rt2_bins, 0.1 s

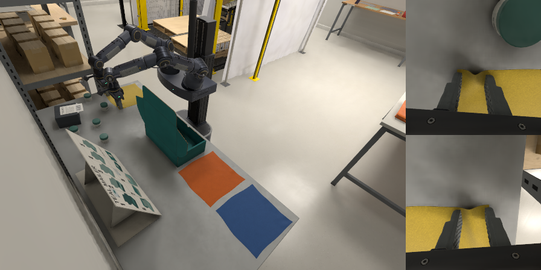R 621 -94 14, -8 0 -100, 0 -100 0, 30. L 618 84 14, -9 0 -100, 0 -100 0, 30. Base. Camera 1037 1215 885, -53 -49 -69, -74 67 10

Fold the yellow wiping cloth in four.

0 128 128 128 128 128 128 186 128 128 128 128 128 128 186 128 128 128
